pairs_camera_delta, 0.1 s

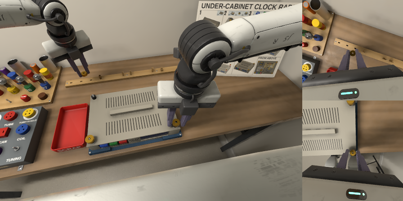R 80 67 412, 0 57 82, 100 -1 0, 32. L -290 -122 553, -15 40 90, 78 -51 36, 22. Base. Head -10 55. Camera 464, 0 -57 -82

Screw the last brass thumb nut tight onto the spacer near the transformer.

R: position x=+0 y=+0 z=+0 rotation rx=+0.0 ry=-4.4 rz=-6.2 grip=-32 | L: position x=+24 y=+28 z=-35 rotation rx=-0.4 ry=-3.3 rz=-5.7 grip=-22
